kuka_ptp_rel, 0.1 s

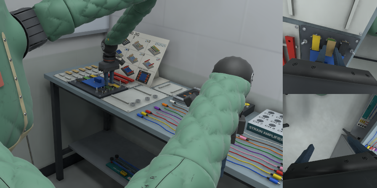R joints 82 30 -79 107 -95 98 -104, 721 -7 1073, 0 0 -100, 0 100 0, 110. L joints 116 39 114 109 -99 -46 7, 190 876 876, 0 0 -100, -54 -84 0, 24. Torso joints 722. Base. Camera 636 -671 1500, -15 91 -39, 98 19 5

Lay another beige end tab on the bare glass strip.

L: GRIP(18.2)
